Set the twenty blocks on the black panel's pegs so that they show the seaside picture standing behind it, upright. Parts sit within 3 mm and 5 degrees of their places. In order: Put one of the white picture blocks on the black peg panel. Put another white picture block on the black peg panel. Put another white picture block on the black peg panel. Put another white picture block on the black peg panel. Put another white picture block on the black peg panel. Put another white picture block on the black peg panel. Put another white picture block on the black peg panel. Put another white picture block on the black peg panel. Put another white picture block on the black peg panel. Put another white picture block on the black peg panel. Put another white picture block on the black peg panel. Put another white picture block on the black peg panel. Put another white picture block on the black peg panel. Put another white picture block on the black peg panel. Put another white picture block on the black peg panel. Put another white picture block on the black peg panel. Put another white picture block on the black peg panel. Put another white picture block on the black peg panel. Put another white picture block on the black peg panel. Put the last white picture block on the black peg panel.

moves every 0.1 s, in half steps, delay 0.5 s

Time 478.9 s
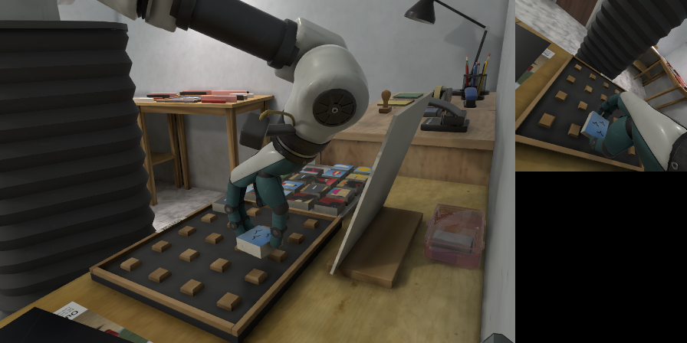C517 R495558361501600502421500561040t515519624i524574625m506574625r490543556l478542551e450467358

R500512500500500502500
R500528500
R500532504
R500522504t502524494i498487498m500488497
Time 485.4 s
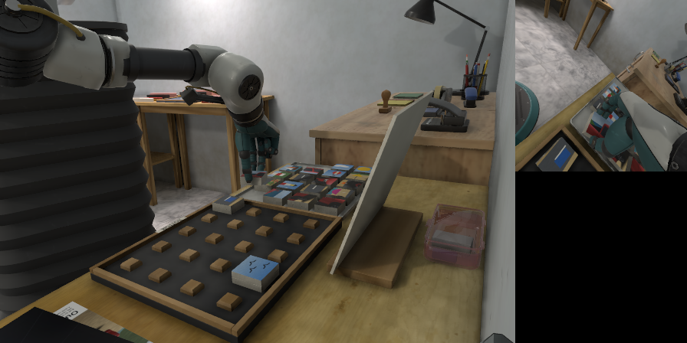C517 R494556431499600500543500590040t515520624i523575625m506575625r490541557l478541551e420488367

R505498436498584498500
R504498430498584500500
R503498424498586500500
R503500418496586500500
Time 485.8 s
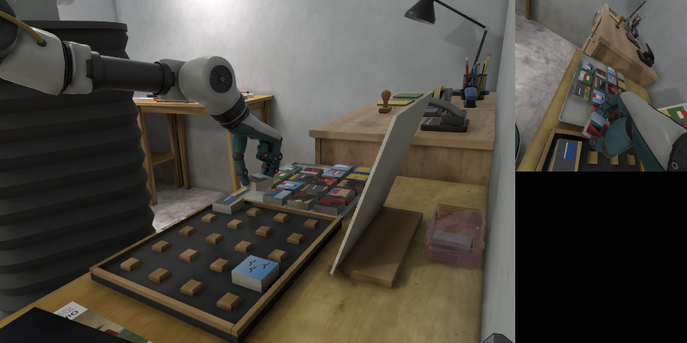C517 R496556420499600501588500547040t515520624i524574625m506574625r490542556l478541551e410488367

R505502418496580500500
R507506422496570500500
R507508438498552500500
R507508457498534502500
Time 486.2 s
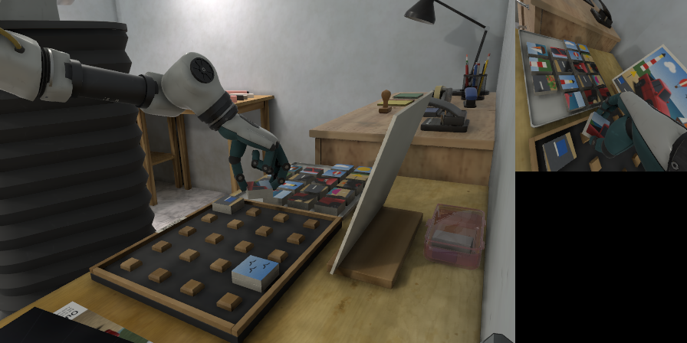C517 R496556405500600502600500492040t515520624i524574625m507574625r490543556l478541551e405487366

R506504479498518502500
R503500492
hold
hold
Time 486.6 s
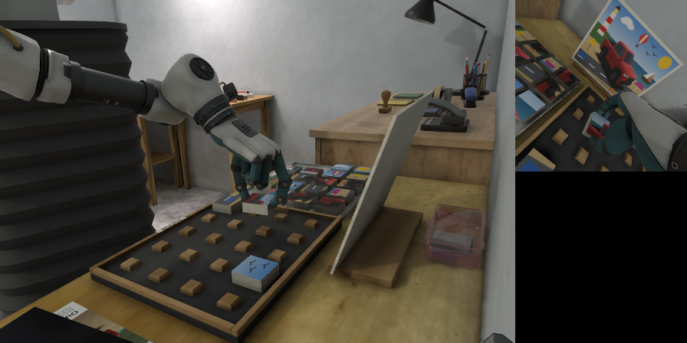C517 R497557391501600501587500451040t515520624i524574625m507574625r490543556l478541551e407486365

hold
hold
hold
R502500504
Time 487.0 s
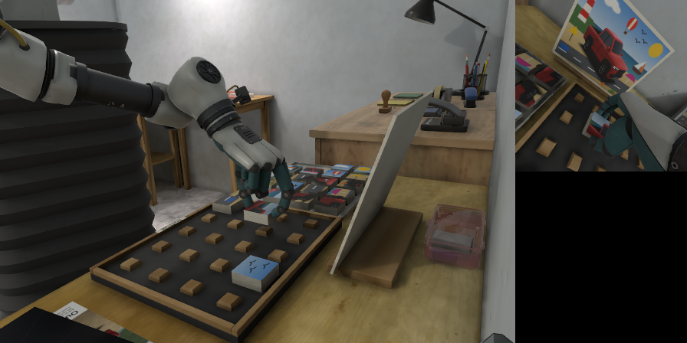C517 R498558389500600500584500446040t515520624i524574625m507574625r490543556l478541551e409486364

hold
R502498504
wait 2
R502514504
R503530508
R501532506
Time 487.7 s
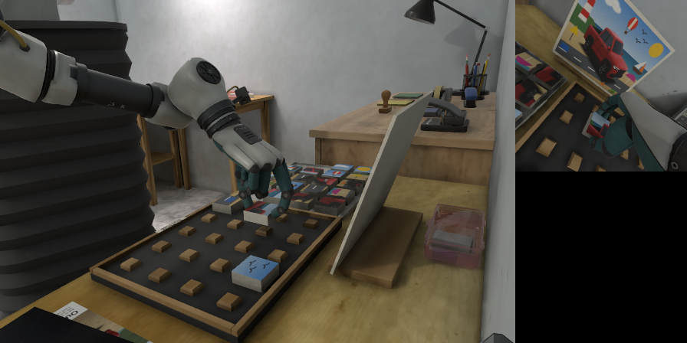C517 R498558389500600500584500446040t515520624i524574625m507574625r490543556l478541551e409487365

R502522504t503525494i498487498m499488497
R500512502t501508499i499496499m500496499
R500508502t500499500i500501500m500501500
R500504502t500497500i501503500m500503500
R502498502500502500500t500496500i500505500m500505500
